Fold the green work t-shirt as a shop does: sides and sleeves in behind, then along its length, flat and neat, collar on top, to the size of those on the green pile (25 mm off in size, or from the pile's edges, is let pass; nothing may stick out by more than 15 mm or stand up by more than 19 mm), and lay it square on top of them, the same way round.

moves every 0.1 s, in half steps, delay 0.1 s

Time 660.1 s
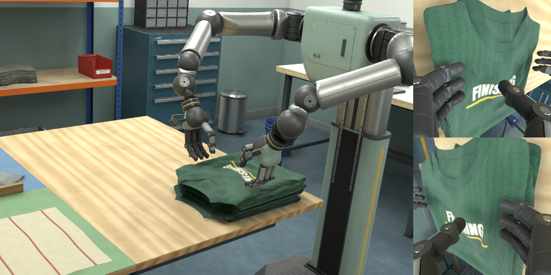C519 R512653660537581454449559563046t500468645i523532647m500531647r477531647e508564761 L543653622463581546449441563045t500532645i523469647m500469647r477469647e640562601

R525512523 L524512521
R514518511 L514518511
R506524506 L507524507
R503528503 L503528503
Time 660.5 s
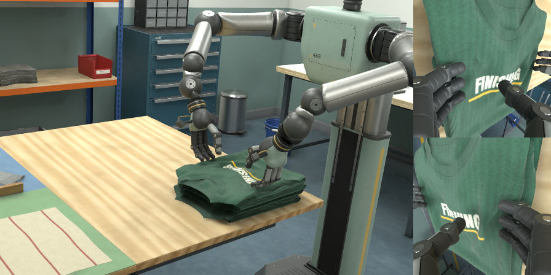C519 R516656664537581454449559563045t500468645i523531647m500531647r477531647e507565766 L547656625463581546449441563045t500532645i523469647m500469647r477469647e644564599

R501518501 L501518501
hold
hold
hold
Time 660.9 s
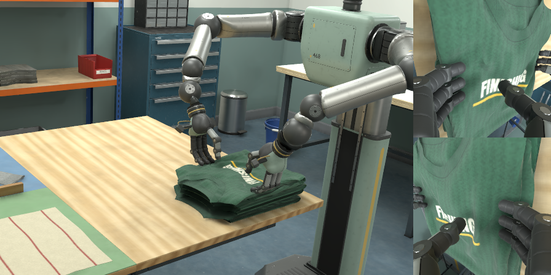C519 R516660664537581454449559563045t500468645i523531647m500531647r477530647e507567765 L548659625464581546449441563045t500532645i523469647m500469647r477469647e644566600

hold
R501500501
R501506501 L500504503
R501510501 L500506503
R500512503 L501506501
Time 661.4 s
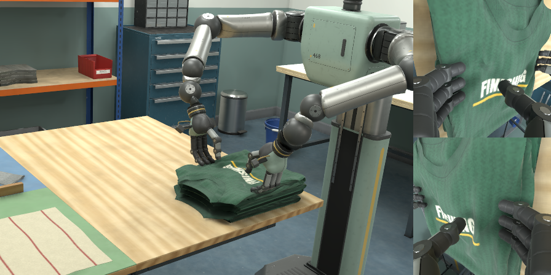C519 R516660664537581454449559563045t500468645i523531647m500531647r477530647e507568765 L547659625463581546449441563045t500532645i523469647m500469647r477469647e644566600

R501512504 L501504501
R503512503 L501504501
R503512503 L501504501
Rm500503501r500503501 L501506501
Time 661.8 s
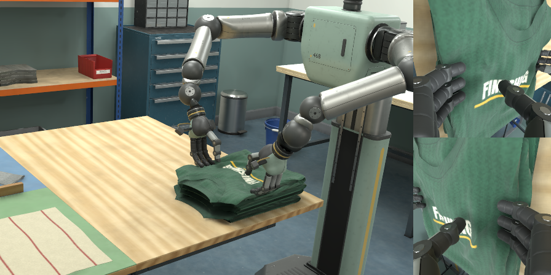C519 R516662664537581454449559563043t500468645i523529646m500529646r477528646e507569764 L547661625463581546449441563045t500532645i523470647m500469647r477470647e643566600

Ri500504501r500504501 L501506501
R503510500m500504501r500505501 L501506501m500500499
Ri500505502m500505501r500506501 L500506503i500499500m500500499
R504510501 L500506503r500499500
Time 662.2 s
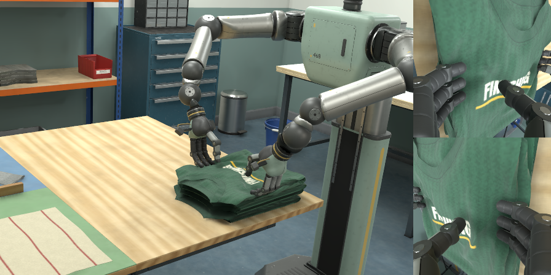C519 R516662664536581454449559563042t500468645i523528646m500528646r477527646e507569764 L548662625463581546449441563044t500532645i523470647m500470647r477470647e643567600

Ri500506502m500506502r500507502 L500506503
Rm500506502 L500506503i500498500r500498500
Ri500507502m500507502r500508502 L500508503
Rr500508501 Li500497501r500497500
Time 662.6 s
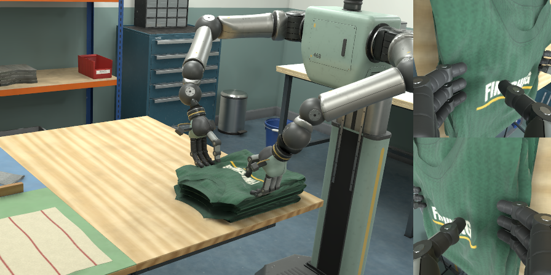C519 R516662664536581454449559563043t500468645i523529646m500529646r477528646e507569764 L548662625463581546449441563044t500532645i523471646m500471646r477471646e643567600

Ri500507501m500507501r500508501 Lm500498501
R503514503r500508501 Li500496501r500496501
Ri500507501m500507501r500508501
R503510503i500507501m500507501 L500502503i500495501m500497501r500496501
R503494503r500509501 L500486503r500496501
R503478503i500507501m500507501 L501468504i500495501r500496501
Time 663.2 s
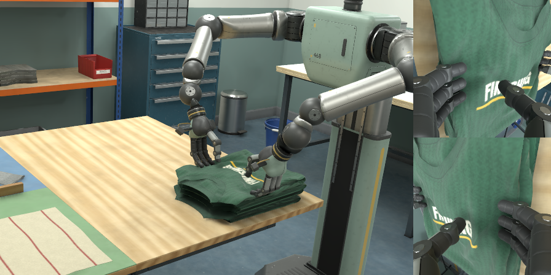C519 R516662664536581454449559563045t500468645i523530647m500530647r477530646e507569764 L548662625464581546449442563044t500532645i523470646m500470646r477470646e643567600

R504468504r500507501 L503460506r500496501
R511464509 L508462509i500499500m500501500r500500499
R523468514i500497500m500497500r500497500 L520470520i500502500r500502500
R534474520i500495499m500495499r500494499 L528476526
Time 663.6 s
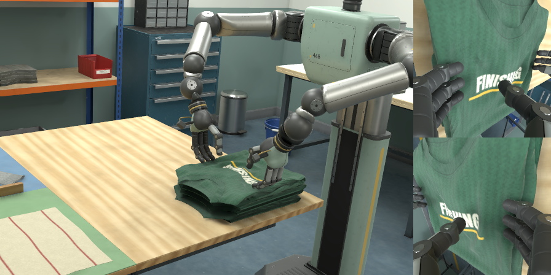C519 R518656664537581454449559563051t500468645i523536647m500536647r477538647e507566766 L548655626463581546449441563046t500532645i523467647m500468647r477467647e645564599

R542484523m500495499r500493499 L534484531r500502500
R547492524 L537492534i500502500
R544500521 L534500534
R537506520i500499500m500499500 L530506530
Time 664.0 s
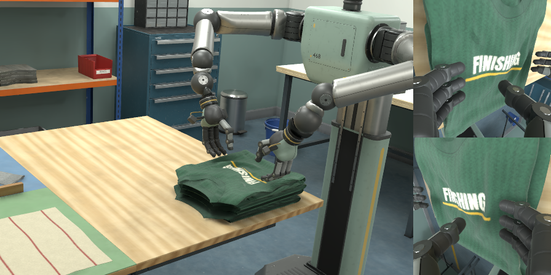C519 R527653669537581454449559563046t500468645i523531647m500531647r477531646e506564772 L556652633463581546449441563045t500532645i523469647m500469647r477469647e653563598

R525512514 L521512521
R514518509 L511518511
R506526503 L504524504
R501528501 L501526501
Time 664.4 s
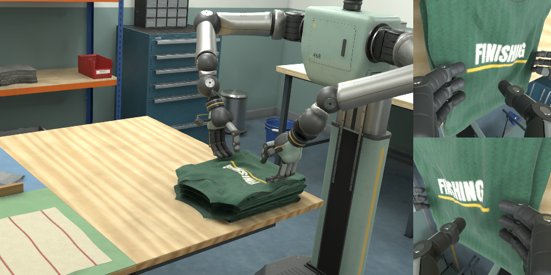C519 R531656671537581454449559563045t500468645i523531647m500531647r477531646e506566775 L560655637463581546449441563045t500532645i523469647m500469647r477470647e656564598

R501516501 L501518501
hold
hold
R501500504
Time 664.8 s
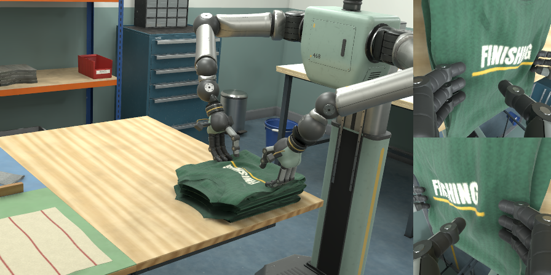C519 R532659671537581454449559563045t500468645i523531647m500531647r477530646e506568774 L560658637463581546449441563045t500532645i523470647m500469647r477470647e656566598

R500500503
hold
R500500500
R500500500 L500498500
hold
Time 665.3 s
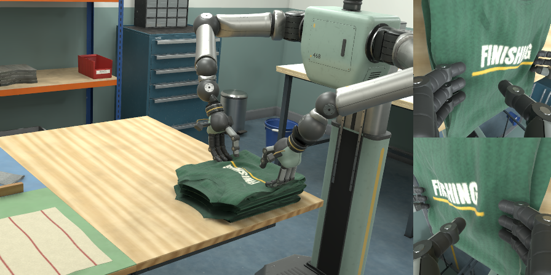C519 R531659671537581454449559563045t500468645i523531647m500530647r477530646e506568774 L560658637463581546449441563045t500532645i523470647m500469647r477470647e656566598

hold
L500500503
hold
R501502501
R501506501 L501504501
R500510503 L501506501
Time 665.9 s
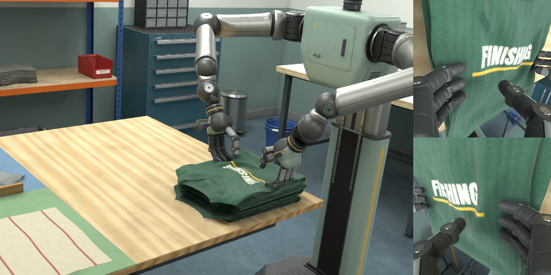C519 R531660671537581454449559563045t500468645i523531647m500530647r477530646e506568773 L559658636463581546449441563045t500532645i523470647m500469647r477470647e655566598

R500512503 L501506501
R501512501 L501506501
R501512501 L501506501r500499500
R501512501r500502501 L501504501
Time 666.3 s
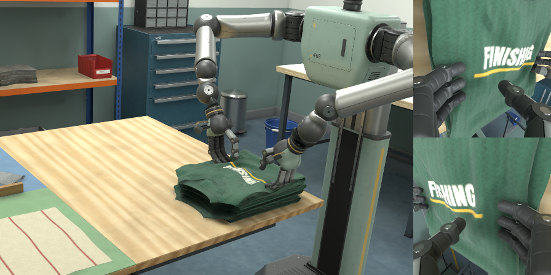C519 R531662671537581454449559563044t500468645i523529646m500529646r477529646e506569773 L559660636463581546449441563045t500532645i523470647m500469647r477470647e655567598

Rm500503501r500503501 L501504501
R503510500i500504501r500504501 L501506501
R503510500m500504501r500505501 L501506501
Rm500505501 L500504503
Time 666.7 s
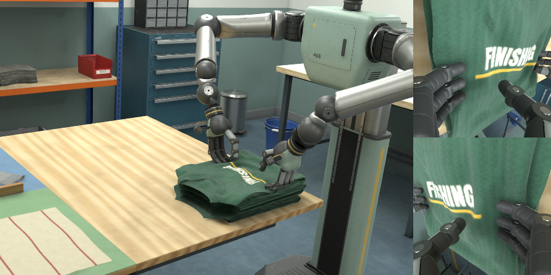C519 R531662671536581454449559563042t500468645i523528646m500528646r477528646e506570773 L560661636463581546449441563045t500532645i523470647m500470647r477470646e655567598

Ri500505502r500506502 L500504503i500499500
Ri500506502m500506502 L501506501
Rr500507502 L501506501i500498500m500499500r500498501
Ri500506501m500506501
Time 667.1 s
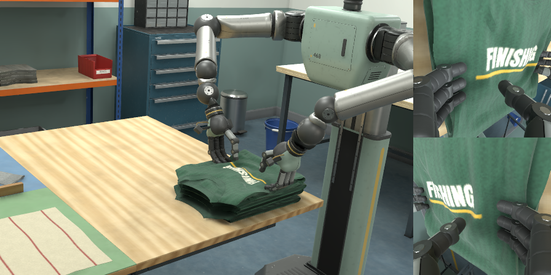C519 R531662671536581454449558563043t500468645i523528646m500528646r477528646e506569772 L560662636463581546449441563044t500532645i523471647m500470647r477471646e654568598

Ri500506501m500506501r500507501 Li500497500r500497501
Lm500498500
Ri500507501m500507501r500507501
Rr500507501 Li500496500r500496500
R501510501r500508501 L501502501i500496501m500497501
R501504501m500507501 L501496501
R501498501 L501490501i500496501r500496501
R500490503 L499482501r500496501
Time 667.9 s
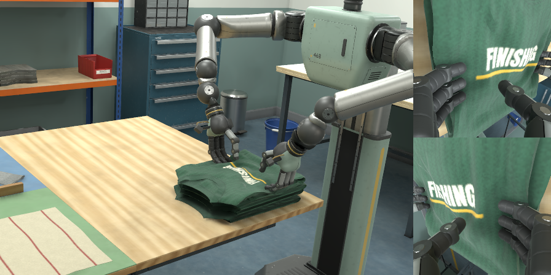C519 R531662671536581454449559563045t500468645i523531646m500531647r477530647e506569772 L560661636464581546449441563044t500532645i523470646m500470646r477470646e654568598

R496480504i500505501 L499474499
R490472504 L499468493i500499500m500499500
R482468504i500501501m500501500r500501500 L497466483i500502500m500501500r500501500
R469466506i500496499m500496499r500496499 L496466473r500503500
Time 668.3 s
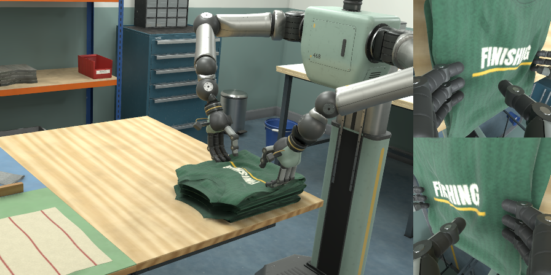C519 R530658671537581454449559563050t500468645i523535648m500536647r477536648e506567774 L559657635463581546449441563046t500532645i523467647m500468647r477467647e656566598

R456472504i500495499m500495499r500495499 L494474460
R445480501 L489480449
R438488500r500497500 L485488442
R434492498 L482492439
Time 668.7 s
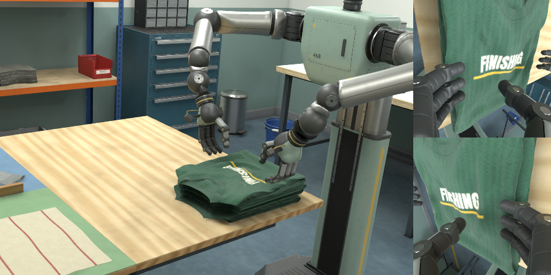C519 R521652672537581454449559563046t500468645i523532647m500532647r477532647e506564775 L557651626463581546449441563045t500532645i523469647m500469647r477469647e655563598

R435496497i500499500m500499500 L480496443
R439500496 L480500446
R448502493 L479500453
R458500491 L482500462
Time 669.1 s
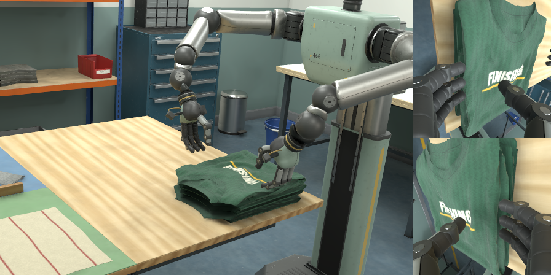C519 R506651670537581454449559563045t500468645i523531647m500531646r477531647e506563771 L553651613464581546449441563045t500532645i523469647m500469647r477469647e649562599

R470500493 L486500474
R480500497 L492500486
R492500500 L497498494
R499498501
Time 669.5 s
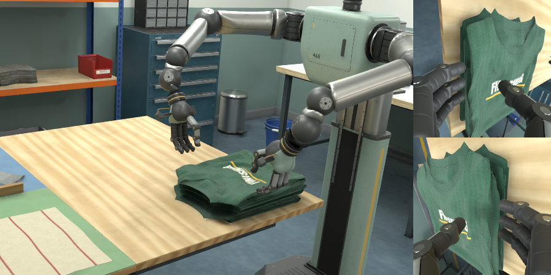C519 R499652669537581454449559563045t500468645i523531647m500531646r477531647e507563766 L549651606464581546449441563045t500532645i523469647m500469647r477469647e644562600

L501498501
hold
hold
R508496506501500501500t500497500i500503500m500503500r500503500 L504496510t500503500i500498500m500498500r500497500
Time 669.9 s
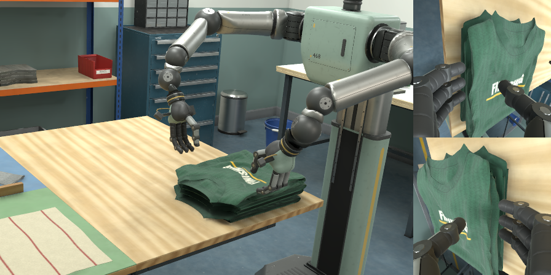C519 R498652668537581454449559563045t500468645i523531647m500531646r477531647e507563766 L549651606464581546449441563045t500532645i523469647m500469647r477469647e644562600

R518492510503500503500t500493500i500506500m500506500r500507500 L511492520499500499500t500507500i500494500m500494500r500494500
R534488514504500504500t500490500i500510500m500510500r500510500 L520486531494500497500t500510500i500491500m500491500r500490500
R545486517506500506500t500489500i500510500m500510500r500510500 L524484541493500496500t500511500i500490500m500490500r500490500
R549482519507500504500 L527484547493500493500
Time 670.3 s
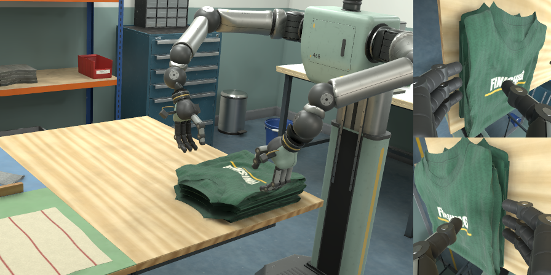C519 R503650670535583456448556564058t500462645i523537647m500537647r477537647e506561768 L552649611465583544449444565057t500538645i523463647m500463647r477463647e647561599

R551482520507500504500 L527482547493500493500
R551484520508500506500 L525482548492500494500i500498500e513484501
R549484519507500507500 L528484548492500494500e514482500
R551484520507498507500e500478506 L528482548493500493500
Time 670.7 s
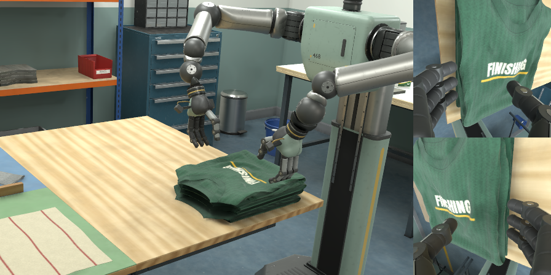C519 R514647674531587461446550567069t500456645i523542647m500542646r477542647e506558773 L557646621469587539446450568068t500544645i523458647m500458647r477458647e652558598

R551482520508500506500 L528482548493500493500
R551482520508500506500 L527482550494500494500
R551484520507500504500 L528486548494500494500
R549484519507500504500 L524484547493502493500
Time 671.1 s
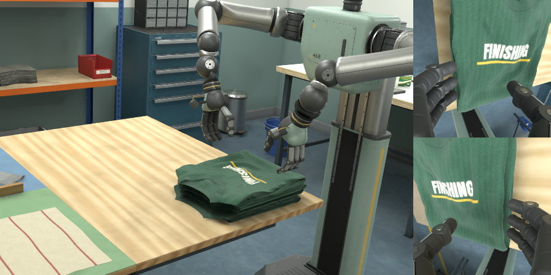C519 R525644678527590466443543570069t500456645i523542647m500542646r477542647e506553774 L564643631473590534443456570069t500544645i523458647m500458647r477458647e656554598

R544486519507500504500 L524484544493502493500
R535488513506498506500 L518486535496500496500
R524492510 L513492524497500497500
R513494504501500501500 L507494513
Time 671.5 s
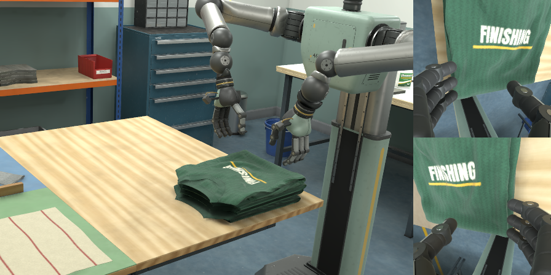C519 R534641682524592470441538572069t500456645i523542647m500542646r477542647e507550774 L568640639476592530442462572069t500544645i523458647m500458647r477458647e656552598

hold
hold
L501500501
hold
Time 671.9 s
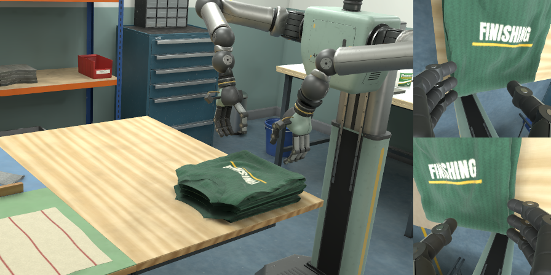C519 R534641682523593470442538572069t500456645i523542647m500542646r477542647e507550773 L569640639477593530442462572069t500544645i523458647m500458647r477458647e656552599

hold
R503498503
hold
R503498503
hold
R501498501
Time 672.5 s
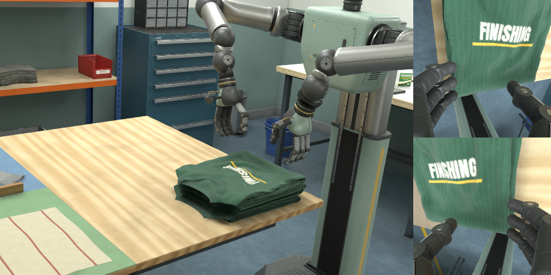C519 R535641682523593470442538572069t500456645i523542647m500542646r477542647e507550774 L569640639477593530442462572069t500544645i523458647m500458647r477458647e656552599

hold
R506500503499500499500t500503500i500497500m500496500r500497500 L503500506t500497500i500503500m500503500r500503500
R513504507497500497500t500507500i500493500m500493500r500493500 L508504514503500503500t500493500i500507500m500507500r500507500
R524510513496500496500t500510500i500490500m500490500r500490500 L515510521506500506500t500490500i500510500m500510500r500510500
R534516517492500494500t500501500i500499500m500499500r500499500 L523516528507500507500t500499500i500501500m500501500r500500499
R537522517490500493500t500504499i500498500m500497500r500498500 L524522533507500507500t500495499i500503499m500502499r500502499
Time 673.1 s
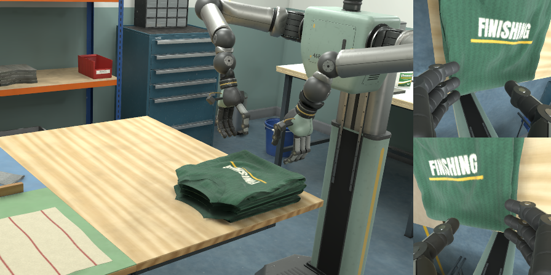C519 R537642683525592469442540571059t500460645i523537647m500537647r477537647e506551775 L570641642475591532443460571059t500539645i523463647m500463647r477463647e658553598

R534524517490500493500t500501500i500498500r500498500 L523524531508500509500t500498500i500502500m500503500r500503500
R528528517490500493500t500505500i500495500m500495500r500495500 L520526526510500507500t500495500i500505500m500505500r500505500
R523528514489500491500t500505500i500495500m500495500r500495500 L517528520510500507500t500495500i500505500m500505500r500505500
R518530510490500490500t500502500i500499500m500499500r500499500 L514530517510500507500t500497500i500502500m500501500r500501500
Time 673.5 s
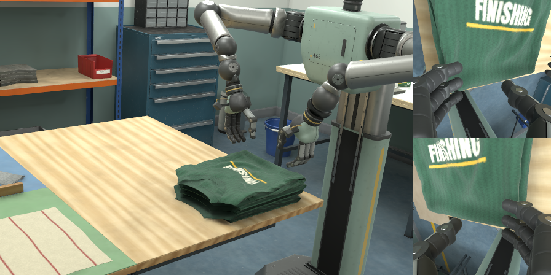C519 R545647686530588462445548568053t500463645i523534647m500534647r477534647e506558782 L575646648470588538445452568052t500536645i523466647m500467647r477466647e665559598

R513530510492500491500t500506499i500497499m500497500r500497499 L513530513508500509500t500493498i500503499m500503499r500503499
R510532510492500494500t500501500i500499500m500499500r500499500e500522511 L511532509507500507500t500499500i500501500m500501500r500501500
R507532507493500496500t500504499i500497499m500498499r500497499e501522510 L508532506506500506500t500496500i500502500m500503500r500502500
R504530504494500497500t500501500i500499500m500499500r500499500e501520507 L506530503504500504500t500501500i500500501m500500501
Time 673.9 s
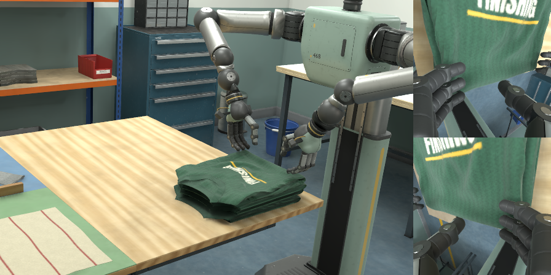C519 R548654688535583457448556565046t500468645i523531646m500531647r477531646e506564787 L577653651466583544448444565044t500531644i523469646m500470646r477469646e669564598

R503524506497500497500t500501500e501520504 L504522501504500504500t500501500
R501512504497500497500t500499500e501512504 L501512501m500499500
hold
R501500501 L503500503r500499500
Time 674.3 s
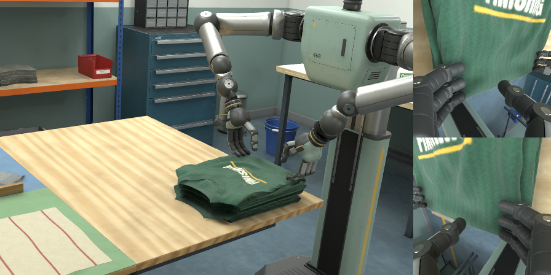C519 R548659688537581454449559563044t500468645i523530646m500530647r477530646e506568788 L578658651463581546450441563044t500531644i523469647m500470647r477470646e670566598

Rr500501500
hold
hold
R501502501r500501501 L501500501
R501506501 L501504501
